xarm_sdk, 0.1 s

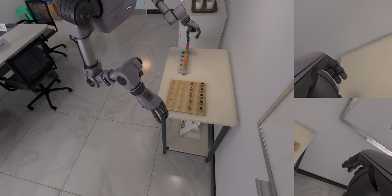R 380 -280 243, 0 0 -100, 100 0 0, 96, tips 15 -12 123, 26 105 124, 5 106 125, -16 106 122, -40 102 103. L 316 468 187, 1 0 -100, -80 -60 -1, 46, tips 15 -17 124, 23 -77 125, 5 -78 126, -11 -40 66, -27 -37 59. Base. Camera 606 -638 849, -37 52 -77, 87 48 -10
right.set_servo_cartesian([379.7, -280.1, 242.5, -180.0, 0.2, 89.9])
right.set_gripper_position(850)
right.move_thumb(15.0, -12.1, 123.1)
right.move_index(25.9, 105.4, 124.4)
right.move_middle(5.0, 106.3, 125.3)
right.move_ring(-16.1, 106.2, 121.7)
right.move_little(-39.7, 102.0, 103.2)
left.set_servo_cartesian([316.0, 468.3, 187.4, -179.7, -0.3, -53.4])
left.set_gripper_position(406)
left.move_thumb(14.9, -16.6, 124.5)
left.move_index(23.2, -77.2, 125.3)
left.move_middle(5.0, -77.6, 125.8)
left.move_ring(-11.3, -39.9, 65.7)
left.move_little(-27.0, -37.2, 59.4)
base.move(0.0, 0.0, 0.0)

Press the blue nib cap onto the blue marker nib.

right.set_servo_cartesian([379.6, -280.4, 242.1, -179.9, 0.2, 89.9])
left.set_servo_cartesian([310.2, 481.7, 175.4, -180.1, -0.1, -44.9])
left.set_gripper_position(402)
left.move_thumb(15.0, -16.5, 124.5)
left.move_index(23.2, -76.7, 125.3)
left.move_ring(-11.6, -39.9, 65.0)
left.move_little(-27.0, -37.2, 59.5)
base.move(-0.1, 0.1, 0.0)
